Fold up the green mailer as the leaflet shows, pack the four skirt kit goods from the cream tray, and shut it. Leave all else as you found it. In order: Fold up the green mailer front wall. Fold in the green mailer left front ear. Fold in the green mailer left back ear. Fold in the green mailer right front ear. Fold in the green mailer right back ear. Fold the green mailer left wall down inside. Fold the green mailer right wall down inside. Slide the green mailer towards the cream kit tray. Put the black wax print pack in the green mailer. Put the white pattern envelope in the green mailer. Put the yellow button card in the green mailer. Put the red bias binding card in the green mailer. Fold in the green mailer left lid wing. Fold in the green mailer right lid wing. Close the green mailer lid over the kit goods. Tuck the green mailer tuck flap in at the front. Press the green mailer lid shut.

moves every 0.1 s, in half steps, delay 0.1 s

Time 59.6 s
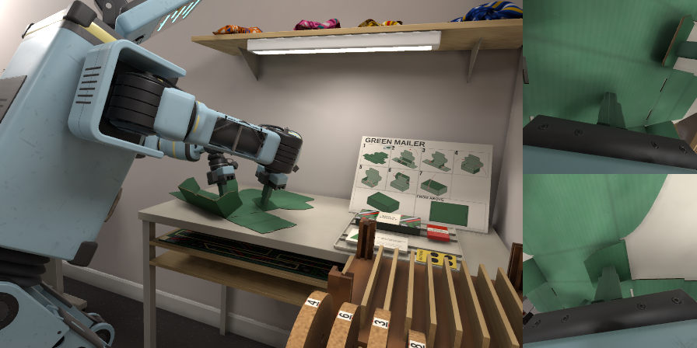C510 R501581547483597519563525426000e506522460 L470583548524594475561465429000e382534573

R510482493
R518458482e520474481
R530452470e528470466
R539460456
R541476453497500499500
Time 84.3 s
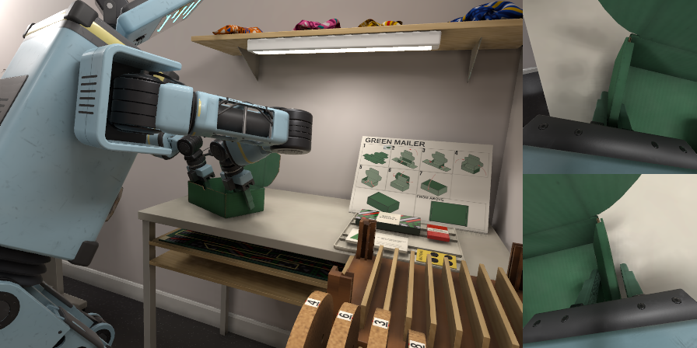C510 R488577525533591524563497422034e514510451 L453581570532592524563498422009e362528581

R505496497497502499495
hold
R506498495499502498495
hold
R506500495497500499495
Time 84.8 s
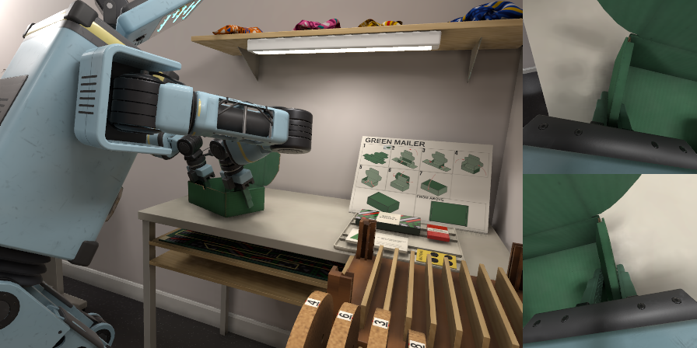C510 R488576525533591524563498422026e514510451 L453581570532592523563498422009e362528581

hold
R505498497496502497493
R504494498
R504492498496502497493
hold
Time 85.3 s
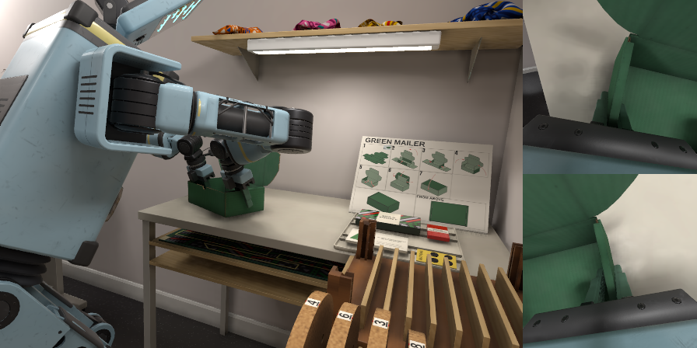C510 R488576525533591524563498422013e514510450 L453581571532592523563498422009e362528581

R502496499497500499495
hold
R500498500499502498497
hold
hold
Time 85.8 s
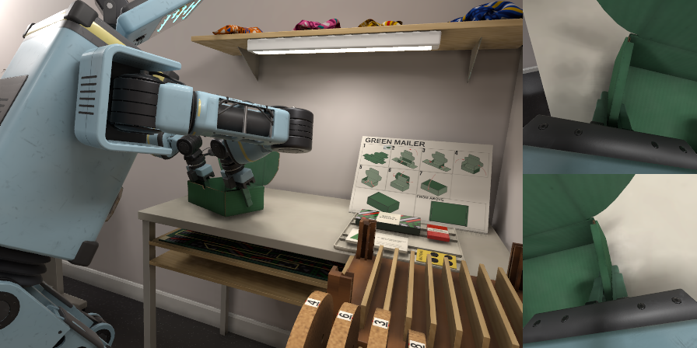C510 R488576525533591524563497422009e514510450 L453581571532592523563498422009e362528581

R500512500 L503500501505500502508
R502526499 L504500504507500501500
R503534496 L505508502508500503500
R503534496 L504516503507500501500
R502542495 L504524503507500501500
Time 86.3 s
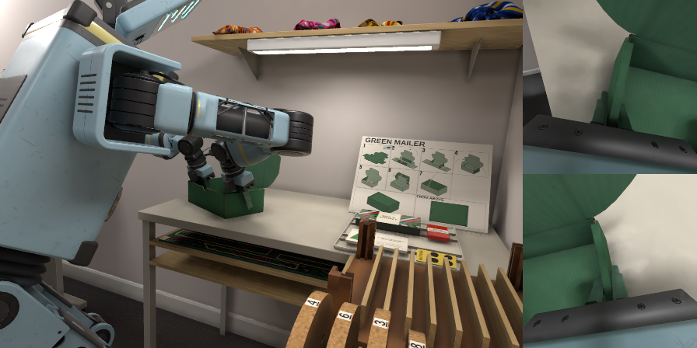C510 R488578525532591526563500422009e514512449 L453581572530592525563501422009e363528581

R502550495 L501532502507500501500
R502550495492502497508 L501534502
hold
hold
hold
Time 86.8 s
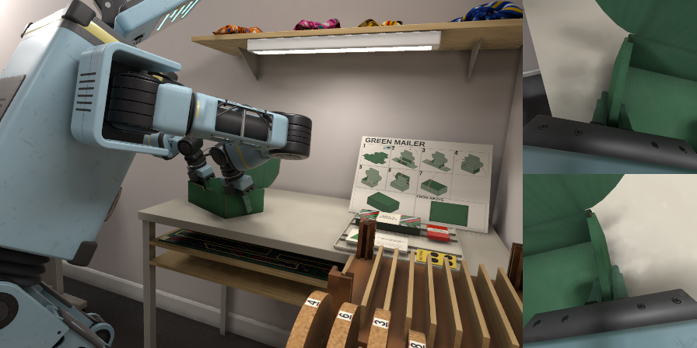C510 R488581525532591525563499422010e514514450 L453581572531592526562501422010e363528581

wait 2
R504512500499502498500e498496505 L503514501502500499500
R504496504503500501500 L504498503501498497500
R508486512502496499507 L497488504501494497500
R508480521502490499500 L489480505501488497500
R504482527500484500500 L479482503502482499500
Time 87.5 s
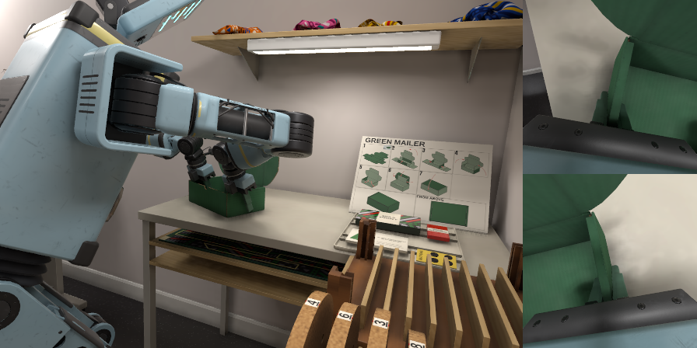C510 R489579527531591528566500425010e514511450 L452579572530591527566500425009e362528581

R505488533498482501500 L476488505502480499500
R503496530498484501500 L480496505500482500500
R504498522500488500500 L484498503500488500500
R502500513500494500500 L491500500502494499500
hold
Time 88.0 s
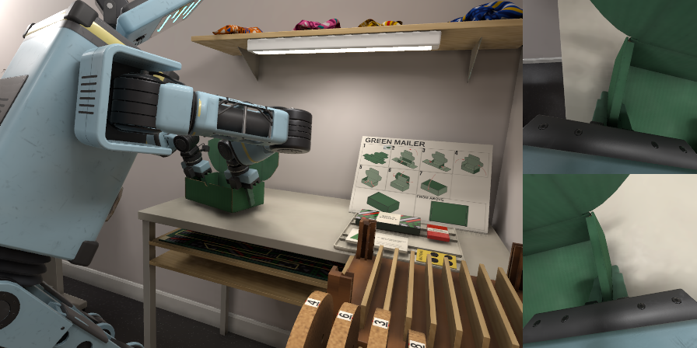C510 R490577534527591531576500435010e514510451 L447577573527591531576500435009e360528581

hold
L500500500
hold
B501498501
B502494502
B504489503
B506485505
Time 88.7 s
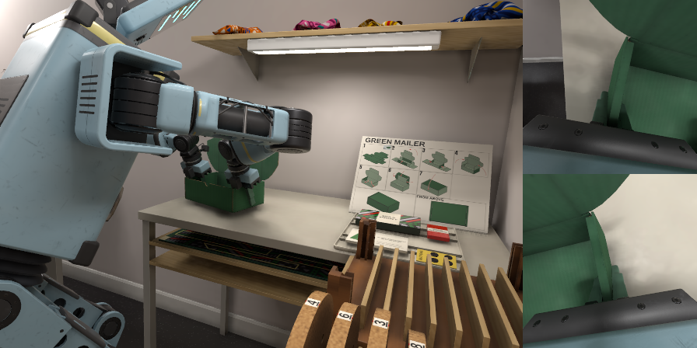C510 R491577534527591532576500435010e516510451 L448577573527591531576499435009e361528580

B507481506
B508477508
B509474509
B511471510
B512468510
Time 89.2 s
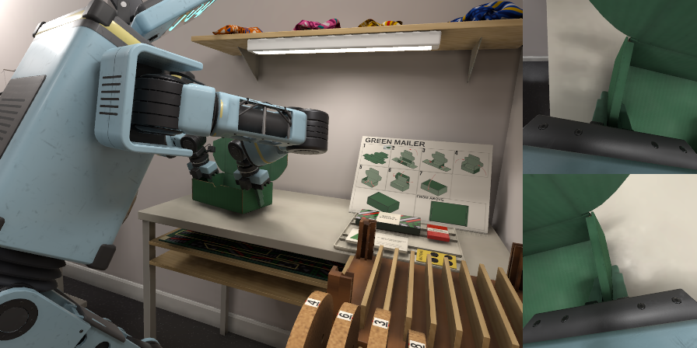C510 R500577532526591532578500437010e528510450 L456577569526591532578500437009e370528574

B512466511
B513464512
B514463513
B514462513
B514462513
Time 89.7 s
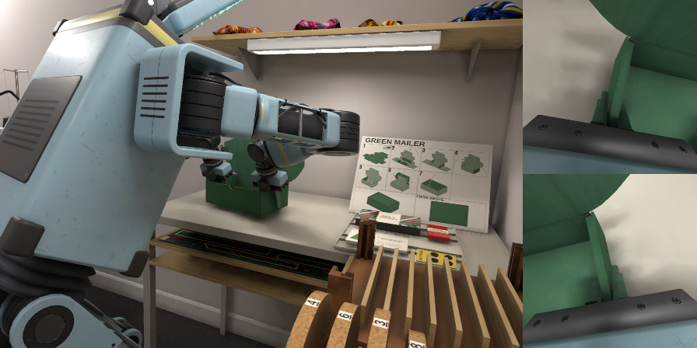C510 R515577529524591533580500441010e547510448 L469577564525591533580500441009e383528565

B514462513
B514463513
B513464512
B512466511
B511468511
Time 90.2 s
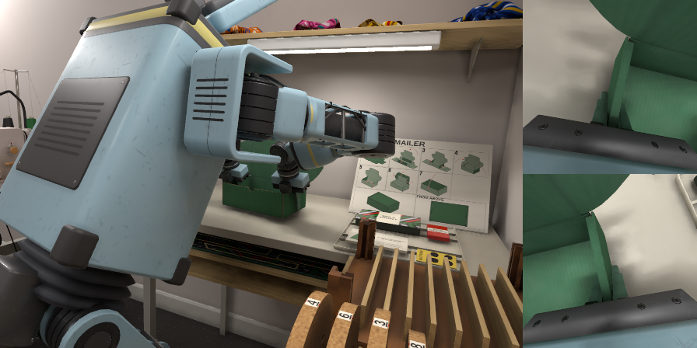C510 R530577526523591535583500444010e566510447 L483577560523591534583500444009e397528556

B511471510
B510474509
B508477508
B507481507
B505485505
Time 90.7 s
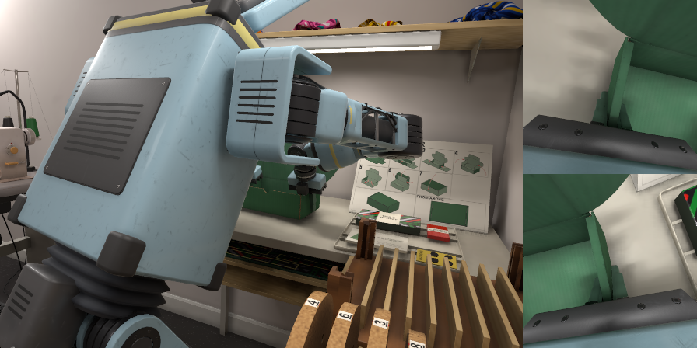C510 R542577525521591535585500447010e579510447 L493577557522591534585500447009e406528551

B504489504
B502493502
hold
hold
hold
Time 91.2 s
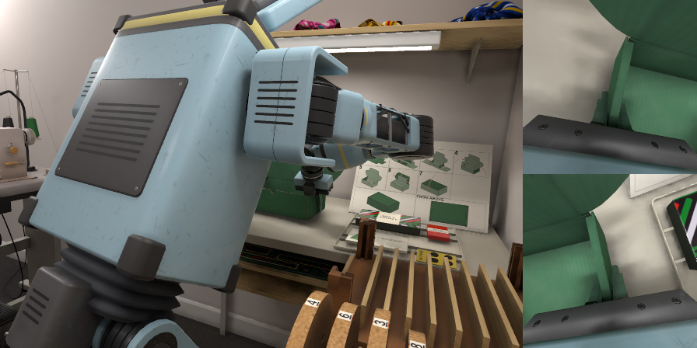C510 R545577524521591536586500448010e582510447 L496577556521591535586500448009e408528549

L500500500
hold
hold
hold
R500502500500500500500 L500502500500500500500
R496508497 L499506498
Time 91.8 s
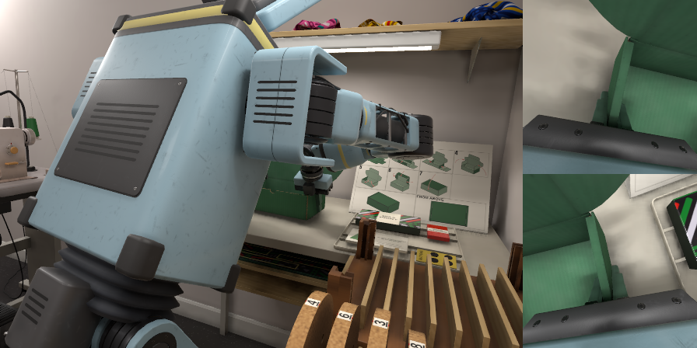C510 R545577524521591536586500448010e582510447 L496577556521591535586500448009e408528549

R494514496 L496512497
R494516496497500499500 L496514497501502502500
R496514497497500499515 L500514500501502502515
R499510498 L502508499
R500504500500500500500
